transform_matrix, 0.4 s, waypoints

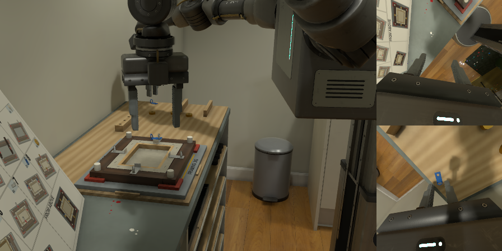R 533 -678 53, 0 0 -100, 54 84 0, 27. L 397 250 236, 0 0 -100, -96 -28 0, 64. Base. Camera 300 968 472, 5 -95 -32, -100 -5 1
right matrix: -0.839 0.544 -0.001 0.533 0.544 0.839 0.002 -0.678 0.001 0.001 -1.000 0.053; gripper: 0.027
left matrix: 0.284 -0.959 -0.003 0.397 -0.959 -0.284 -0.003 0.250 0.002 0.004 -1.000 0.236; gripper: 0.064
base: 0.000 0.000 0.000

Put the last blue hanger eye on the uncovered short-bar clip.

right matrix: -0.841 0.541 0.000 0.532 0.541 0.841 -0.002 -0.677 -0.001 -0.001 -1.000 0.023
left matrix: 0.284 -0.959 -0.003 0.396 -0.959 -0.284 -0.003 0.250 0.002 0.004 -1.000 0.236; gripper: 0.065
